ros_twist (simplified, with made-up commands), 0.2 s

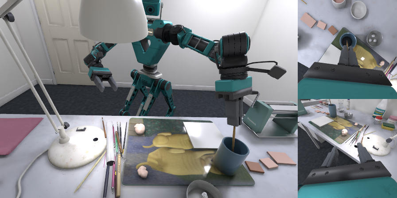R 521 179 119, 15 91 -40, 97 -6 23, 60. L 438 677 169, 13 37 -92, 94 -34 0, 5. Camera 845 673 394, -69 -54 -49, -65 76 8

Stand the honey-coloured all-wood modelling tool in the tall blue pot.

right_twist: {linear: {x: 0.000, y: 0.000, z: 0.000}, angular: {x: 0.00, y: 0.00, z: 0.00}}
right_gripper: {position: 0.060}
left_twist: {linear: {x: 0.004, y: 0.019, z: -0.110}, angular: {x: 0.00, y: 0.00, z: 0.00}}
left_gripper: {position: 0.000}
